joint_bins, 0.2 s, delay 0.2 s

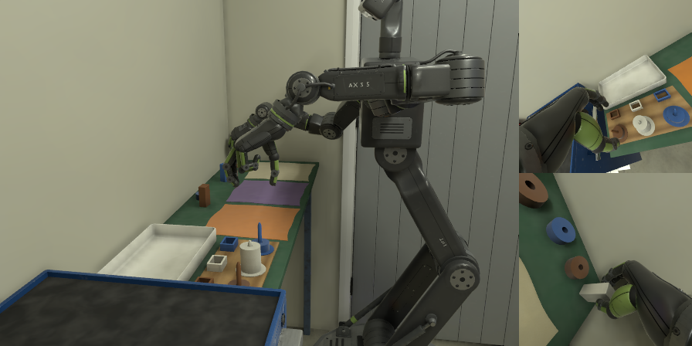R joints 33 37 -6 70 32 -60 -33, 602 -492 51, 13 -40 -91, 95 30 0, 20, tips 15 30 124, 24 64 125, 6 64 125, -9 40 60, -21 40 54. L joints 65 116 -66 116 92 -50 14, 332 528 237, 1 0 -100, -99 -17 -1, 64, tips 15 -7 125, 24 -86 125, 6 -86 125, -10 -40 66, -22 -39 60. Torso joints 477. Base. Camera 135 1478 532, 18 -94 -28, -98 -18 -2

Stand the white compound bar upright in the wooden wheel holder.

133 143 100 128 142 138 144 14 128 128 128 128 128 128 128 128 128 128 128 128 128 128 128 128 128 128 128 128 128 128 171 128 128 128 128 128 128 128 128 128 128 128 128 128 128 128 128 128 128 128
